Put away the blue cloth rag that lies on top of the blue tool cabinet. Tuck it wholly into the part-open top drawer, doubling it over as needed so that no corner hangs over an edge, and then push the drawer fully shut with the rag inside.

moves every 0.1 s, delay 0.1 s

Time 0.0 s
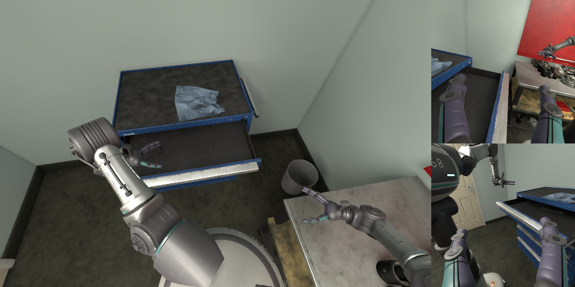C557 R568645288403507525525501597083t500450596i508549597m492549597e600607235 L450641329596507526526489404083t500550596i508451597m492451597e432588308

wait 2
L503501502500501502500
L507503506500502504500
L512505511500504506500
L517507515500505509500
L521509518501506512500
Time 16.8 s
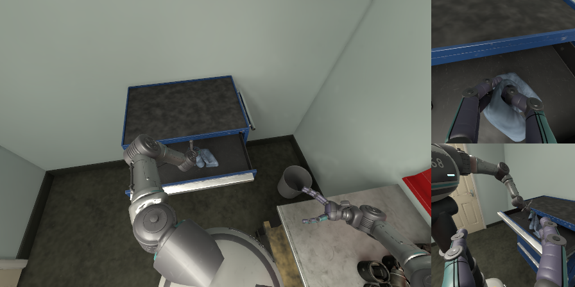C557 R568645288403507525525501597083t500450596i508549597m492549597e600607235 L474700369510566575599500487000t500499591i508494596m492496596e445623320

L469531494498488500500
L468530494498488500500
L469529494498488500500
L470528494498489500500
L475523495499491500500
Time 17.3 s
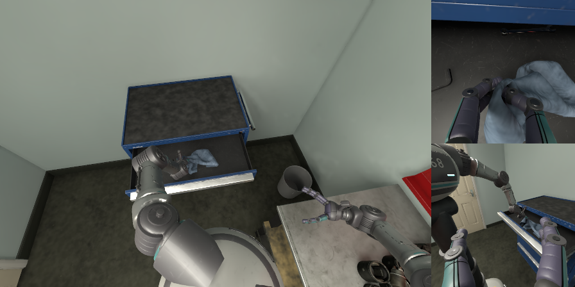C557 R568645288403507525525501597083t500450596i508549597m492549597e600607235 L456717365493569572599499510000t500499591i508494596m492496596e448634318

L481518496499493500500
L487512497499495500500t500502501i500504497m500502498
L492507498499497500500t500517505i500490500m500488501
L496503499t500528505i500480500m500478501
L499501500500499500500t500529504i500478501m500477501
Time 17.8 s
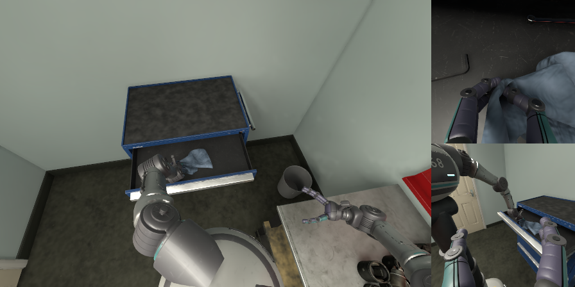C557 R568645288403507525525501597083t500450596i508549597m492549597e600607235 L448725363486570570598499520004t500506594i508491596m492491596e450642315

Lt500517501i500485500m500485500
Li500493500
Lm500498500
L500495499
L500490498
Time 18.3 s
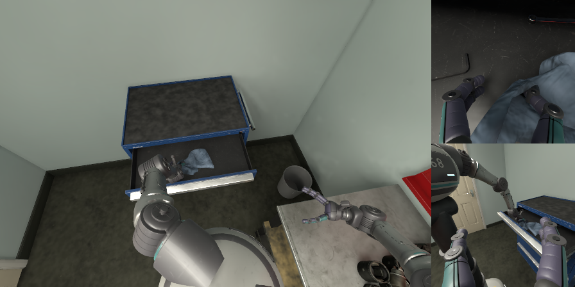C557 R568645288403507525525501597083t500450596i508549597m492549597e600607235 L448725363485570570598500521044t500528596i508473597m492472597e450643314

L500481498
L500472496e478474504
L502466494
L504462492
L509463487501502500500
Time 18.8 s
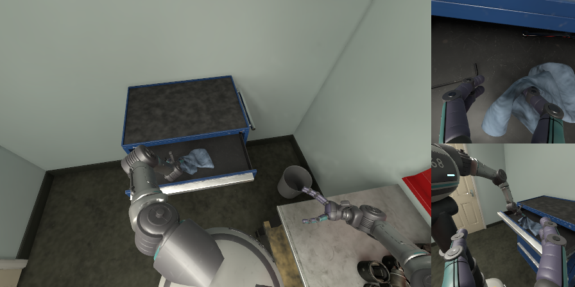C557 R568645288403507525525501597083t500450596i508549597m492549597e600607235 L449711361485570570598500521044t500528596i508473597m492472597e441631316

L515465483503503501500
L519470481504504501500
L521475480504504501500
L518482483503503501500
L512489489502502500500
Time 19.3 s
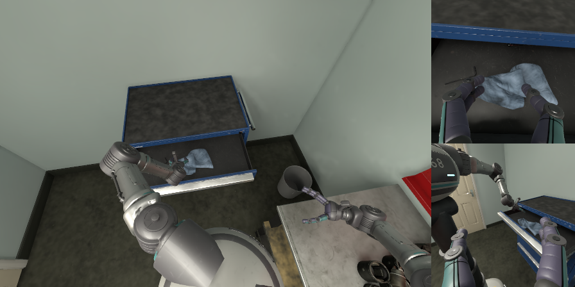C557 R568645288403507525525501597083t500450596i508549597m492549597e600607235 L458694352488565575599500515044t500528596i508473597m492472597e431621313

L506495495501501500500
hold
hold
L502501493500500499500
L506503485500499499500
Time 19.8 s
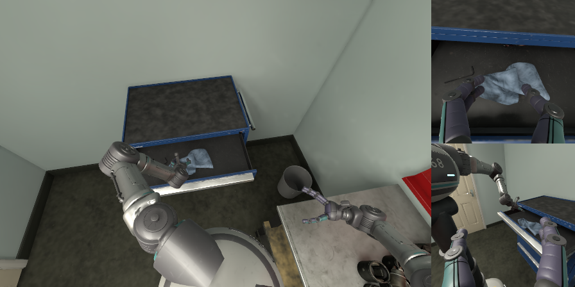C557 R568645288403507525525501597083t500450596i508549597m492549597e600607235 L460692350489564576599500514044t500528596i508473597m492472597e431620312

L512505474500497498500
L517507464499496496500
L519509458499495496500
L519510456499495496500e522524506
L519512456499495496500
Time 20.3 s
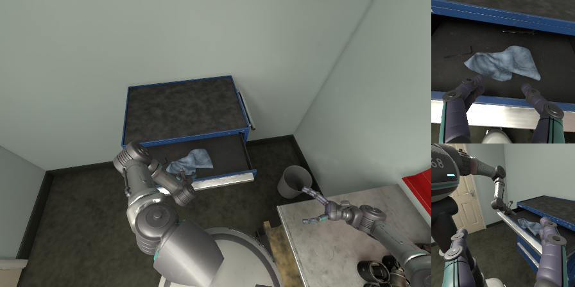C557 R568645288403507525525501597083t500450596i508549597m492549597e600607235 L469696329488566574598494521044t500528596i508473597m492472597e440629316

L519515459499495496500
L514522469500496497500
L509529480500498498500
L504533491
L500533499
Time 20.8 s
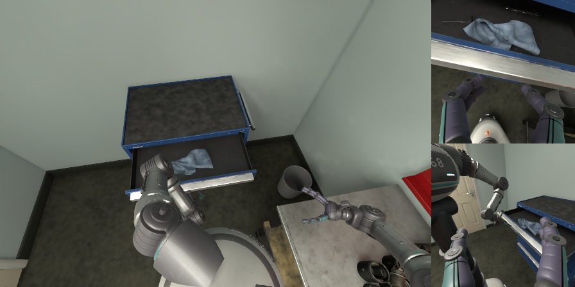C557 R568645288403507525525501597083t500450596i508549597m492549597e600607235 L476710315487567573596489527044t500528596i508473597m492472597e453645314

L498522507
L497510514
L497503517
L497500520
L495500529501500500500
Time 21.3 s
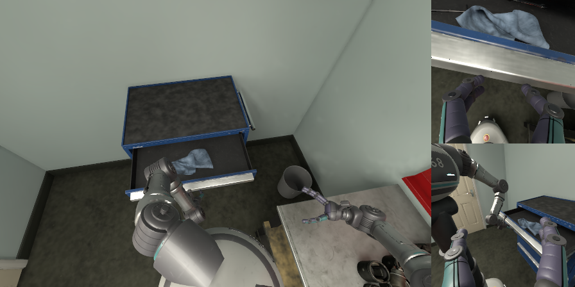C557 R568645288403507525525501597083t500450596i508549597m492549597e600607235 L475716322487567573596490527044t500528596i508472597m492472597e454645314

L492500541503500501500
L491500546503500501500i500501500
L491500546503499500500
L491499545503499500500
L492499545503500501500
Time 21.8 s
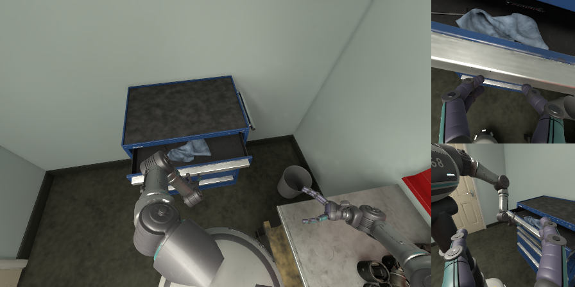C557 R568645288403507525525501597083t500450596i508549597m492549597e600607235 L471717342487564576596489526045t500528596i508473597m492472597e452640317

L492499546504500501500
L492499545
L492499543503500500500
L492499540503500501500
L494499534
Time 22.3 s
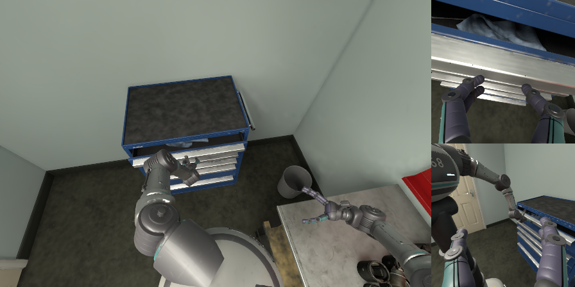C557 R568645288403507525525501597083t500450596i508549597m492549597e600607235 L467717365486559579596489525044t500528596i508473597m492472597e455640318

L495500527
L496500520
L497500516t500499500
L498500513
L499500509
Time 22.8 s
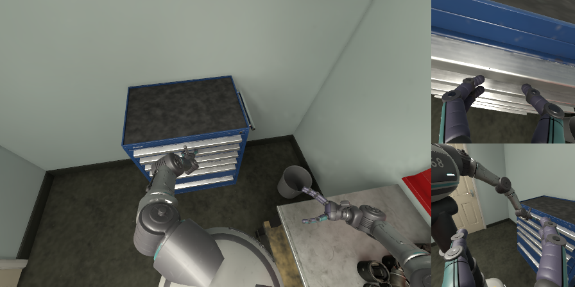C557 R568645288403507525525501597083t500450596i508549597m492549597e600607235 L464717378486559580596489525044t500528596i508473597m492472597e461644316

L499500507
L498499506
L498499506t500501500
hold
hold
Lt500502501i500502501
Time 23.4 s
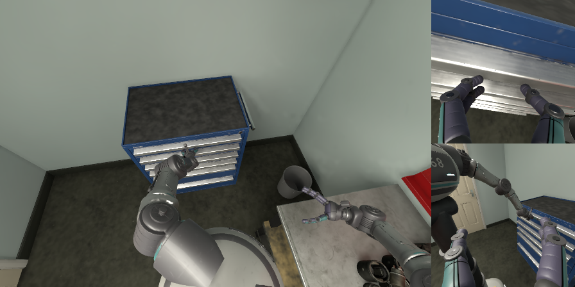C557 R568645288403507525525501597083t500450596i508549597m492549597e600607236 L464717380486559579596489525043t500527595i508471596m492472597e462645317

L498499505t500504501i500501501m500499500
L498499501t500508501i500497502m500495500
L499498495t500514500i500492501m500492499
L502496484t500518499i500486501m500490500
L505493473t500514499i500486499m500489500
L506487467t500509500i500488499m500488500
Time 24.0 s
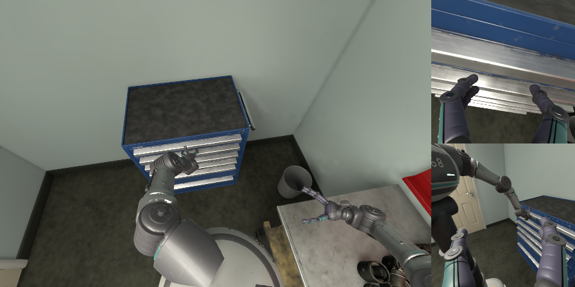C557 R568645288403507525525501597083t500450596i508549597m492549597e600607235 L465716374486559580596489525067t500541596i508462598m492464597e459642317

L506483465t500507500i500490499m500488499e477483503
L506482466
L505482470i500497500m500496500
L504487479
L502492487
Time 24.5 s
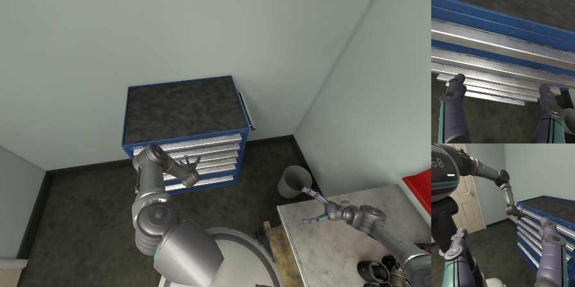C557 R568645288403507525525501597083t500450596i508549597m492549597e600607235 L468707357486559580596489525083t500550596i508450597m492450596e448633319

L501496494
hold
hold
hold
hold
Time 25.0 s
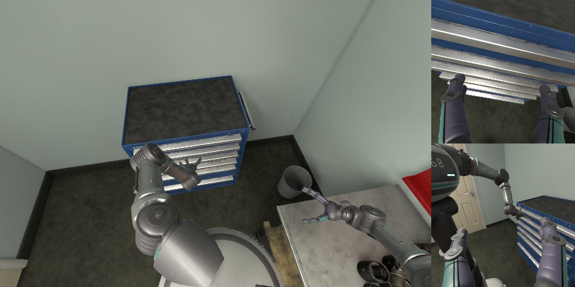C557 R568645288403507525525501597083t500450596i508549597m492549597e600607235 L469705355486559580596489525083t500550596i508450597m492451597e447632319

hold
hold
hold
hold
hold
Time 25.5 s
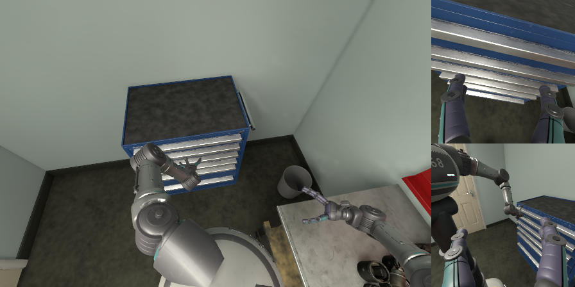C557 R568645288403507525525501597083t500450596i508549597m492549597e600607235 L469705355486559580596489525083t500550596i508450597m492451597e447632319

done
